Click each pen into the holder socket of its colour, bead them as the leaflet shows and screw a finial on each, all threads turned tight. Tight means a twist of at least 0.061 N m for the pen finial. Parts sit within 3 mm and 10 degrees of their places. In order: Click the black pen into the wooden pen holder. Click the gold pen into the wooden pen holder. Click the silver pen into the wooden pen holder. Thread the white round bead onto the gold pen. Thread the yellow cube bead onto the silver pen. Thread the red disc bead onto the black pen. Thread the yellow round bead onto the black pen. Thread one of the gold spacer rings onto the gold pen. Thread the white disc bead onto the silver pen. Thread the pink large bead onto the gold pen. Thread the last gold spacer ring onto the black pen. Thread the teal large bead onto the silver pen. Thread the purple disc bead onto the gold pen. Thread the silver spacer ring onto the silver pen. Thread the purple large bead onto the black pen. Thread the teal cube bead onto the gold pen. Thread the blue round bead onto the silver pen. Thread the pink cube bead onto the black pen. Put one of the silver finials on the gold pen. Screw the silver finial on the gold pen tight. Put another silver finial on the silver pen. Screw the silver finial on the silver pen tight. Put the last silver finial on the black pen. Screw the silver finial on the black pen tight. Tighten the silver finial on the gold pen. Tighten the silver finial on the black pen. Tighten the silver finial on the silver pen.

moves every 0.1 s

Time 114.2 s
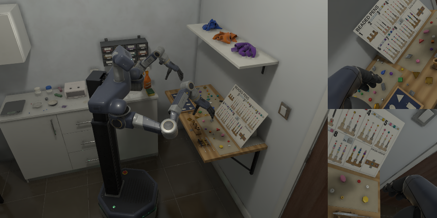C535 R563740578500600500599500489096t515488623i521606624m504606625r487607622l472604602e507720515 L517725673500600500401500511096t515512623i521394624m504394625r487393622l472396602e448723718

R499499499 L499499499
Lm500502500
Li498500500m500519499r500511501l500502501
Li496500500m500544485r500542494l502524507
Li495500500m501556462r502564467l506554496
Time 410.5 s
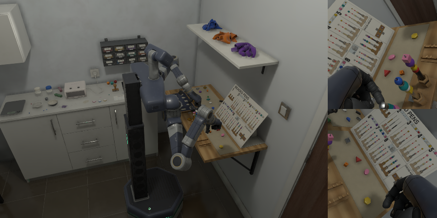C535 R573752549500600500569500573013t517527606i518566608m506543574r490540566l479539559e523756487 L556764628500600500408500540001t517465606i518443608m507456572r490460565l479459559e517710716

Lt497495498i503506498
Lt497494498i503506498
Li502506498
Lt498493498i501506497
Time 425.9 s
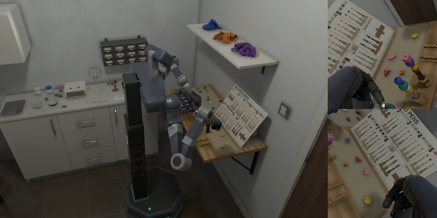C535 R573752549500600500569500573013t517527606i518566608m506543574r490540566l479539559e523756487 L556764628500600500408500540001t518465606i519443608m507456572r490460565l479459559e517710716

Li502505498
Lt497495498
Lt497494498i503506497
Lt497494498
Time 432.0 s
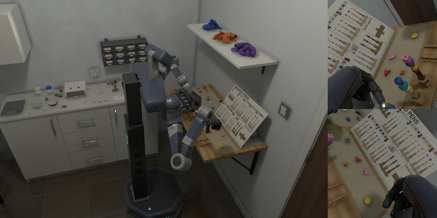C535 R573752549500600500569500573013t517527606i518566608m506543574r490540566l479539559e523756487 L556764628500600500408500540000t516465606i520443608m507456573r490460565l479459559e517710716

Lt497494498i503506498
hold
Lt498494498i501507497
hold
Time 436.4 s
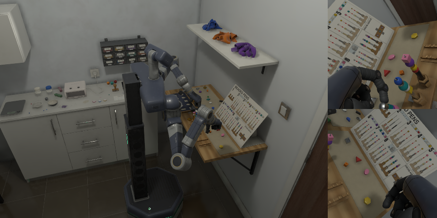C535 R573752549500600500569500573013t517527606i518566608m506543574r490540566l479539559e523756487 L556764628500600500408500540000t510463606i526445608m507456573r490460565l479459559e517710716

Lt496502500i503497500
Lt499503500i502497500
Lt504503500i498496500
Lt508503500i493496500
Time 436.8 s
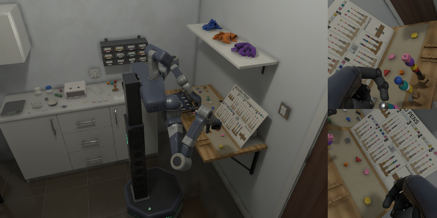C535 R573752549500600500569500573013t517527606i518566608m506543574r490540566l479539559e523756487 L556765628500600500408500540003t510466606i526441608m507456573r490460565l479459559e517710716

Lt510503500i491497500
Lt507501499i493499499
Lt504498499i497503499
Lt501495499i500507499
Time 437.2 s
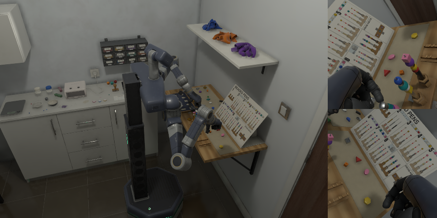C535 R573752549500600500569500573013t517527606i518566608m506543574r490540566l479539559e523756487 L556765628500600500408500540004t519467606i518441608m507456572r490460565l479459559e517710716

Lt500494499i501508499
Lt499495499
Lt498495499i501505498
hold
Lt497495498i502505497
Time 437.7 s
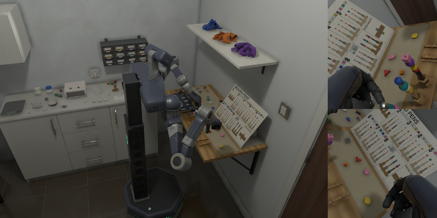C535 R573752549500600500569500573013t517527606i518566608m506543574r490540566l479539559e523756487 L556764628500600500408500540001t517465607i519443609m507456572r490460565l479459559e517710716

Lt497495498i503506497
Lt497494498i503506497
Lt498494498i503507497
Lt498494498
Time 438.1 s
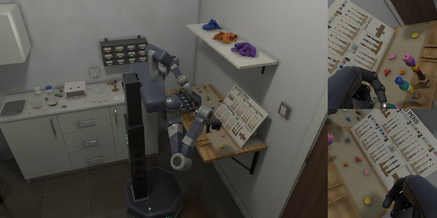C535 R573752549500600500569500573013t517527606i518566608m506543574r490540566l479539559e523756487 L557765628500600500408500539000t513464606i523444608m507456573r490460565l479459559e517710716

Lt499494498
Lt497500500i501500500
Lt496502500i503498500
Lt497503500i503497500
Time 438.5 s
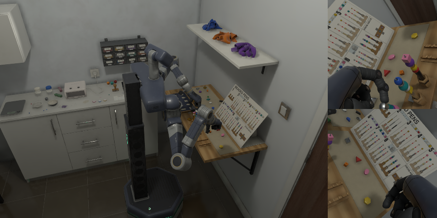C535 R573752549500600500569500573013t517527606i518566608m506543574r490540566l479539559e523756487 L556765628500600500408500540000t509463606i526445608m507456573r490460565l479459559e517710716

Lt501503500i499496500
Lt506503500i494495500
Lt510503500i491496500
Lt509502500i493499500
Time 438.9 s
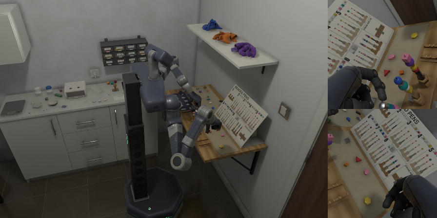C535 R573752549500600500569500573013t517527606i518566608m506543574r490540566l479539559e523756487 L556765628500600500408500540004t513467606i522439608m507456573r490460565l479459559e517710716

Lt505500499i496502499
Lt502497499i499506499
Lt500494498i500508498
Lt499494499
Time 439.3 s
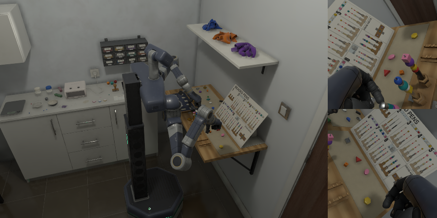C535 R573752549500600500569500573013t517527606i518566608m506543574r490540566l479539559e523756487 L556765628500600500408500540002t518466606i518443608m507456572r490460565l479459559e517710716

Li501505498
Lt498495499
Li502505498
Lt498495498i503506498
Lt497494498i503506498
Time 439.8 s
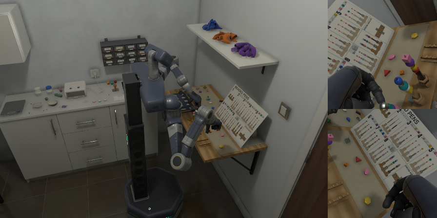C535 R573752549500600500569500573013t517527606i518566608m506543574r490540566l479539559e523756487 L556764628500600500408500540000t516465607i520443608m507456573r490460565l479459559e517710716

Lt497494498i503507498
Lt497493498
hold
Lt500496499
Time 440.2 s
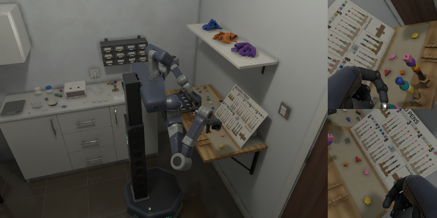C535 R573752549500600500569500573013t517527606i518566608m506543574r490540566l479539559e523756487 L557764628500600500408500539000t511463607i525445609m507456573r490460565l479459559e517710716

Lt499499499i501502498
Lt496502500i502498499
Lt496503500i503497500
Lt499503500i500496500
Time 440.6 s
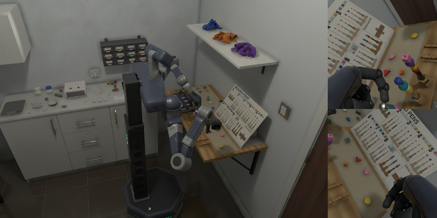C535 R573752549500600500569500573013t517527606i518566608m506543574r490540566l479539559e523756487 L556765628500600500408500540000t508464606i527444608m507456573r490460565l479459559e517710716

Lt505503500i497496500
Lt509503500i493496500
Lt508503500i492497500
Lt499500500i500499500
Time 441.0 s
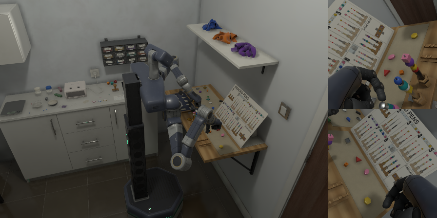C535 R573752549500600500569500573013t517527606i518566608m506543574r490540566l479539559e523756487 L556765628500600500408500540005t515468606i521439608m507456573r490460565l479459559e517710716

Lt501501500i498498500m500500502l500501500
Lt502501500i498498500r500500501
hold
Lt502501500
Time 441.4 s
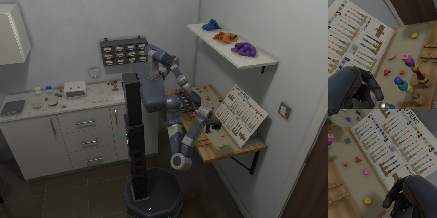C535 R573752549500600500569500573013t517527606i518566608m506543574r490540566l479539559e523756487 L556765628500600500408500540007t517469606i519437608m507456574r490460566l479460559e517710716

L498500500
hold
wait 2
Lt500495500i500505500
hold
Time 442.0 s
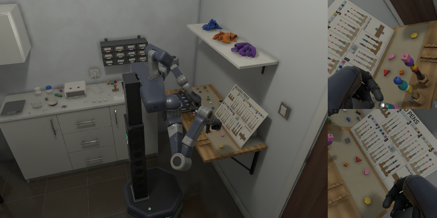C535 R573752549500600500569500573013t517527606i518566608m506543574r490540566l479539559e523756487 L556765628500600500408500540004t518467606i518439608m507456574r490460566l479460559e517710716

Li500506500
Lt500503500i500506500
Lt500501499i500502498r500500499
Lt501498498i501503497m500500497r500500497l500500498
hold
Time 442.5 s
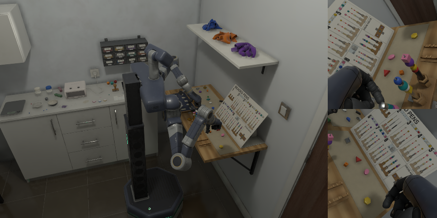C535 R573752549500600500569500573013t517527606i518566608m506543574r490540566l479539559e523756487 L556765628500600500408500540003t518467606i518443608m507456574r490460565l479460559e517710716

Lt500497499i500504499m500500497r500500497l501500497
Lm500500497r500500497
Li501504499m500500497l501499498
Lm500500497r500500497l500500498
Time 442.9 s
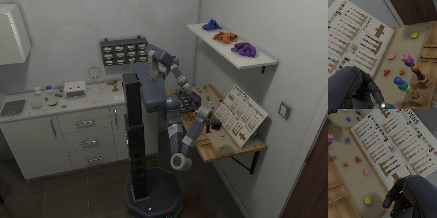C535 R573752549500600500569500573013t517527606i518566608m506543574r490540566l479539559e523756487 L556765628500600500408500540002t518466606i518443608m507456570r491460562l479460556e517710716

Lm500500497l500500498
hold
Lm500500497r499499499l500499499
hold
hold
Lr500499499l500500499
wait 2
